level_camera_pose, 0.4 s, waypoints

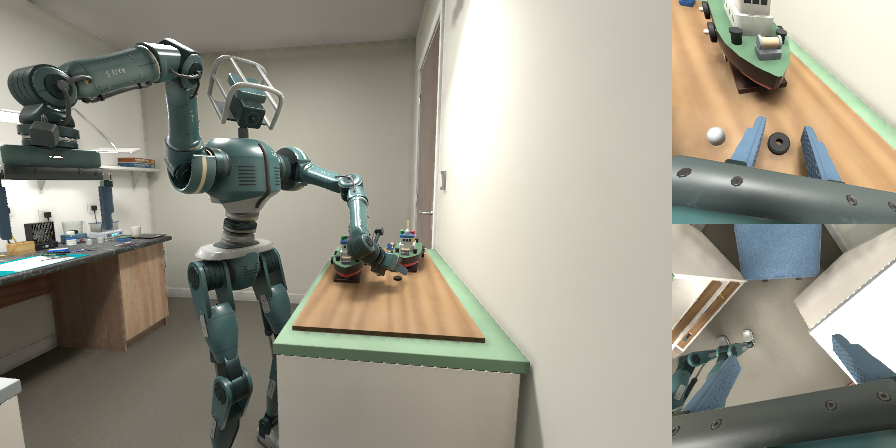R -437 65 480, 0 100 0, -62 0 -79, 110. L 203 283 981, 65 50 58, 67 0 -75, 43. Base. Camera 330, 0 13 99, 100 0 0
R391516370500600500438500421110 L551571495565550558567500425043 B500500500

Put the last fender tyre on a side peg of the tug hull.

L551575495
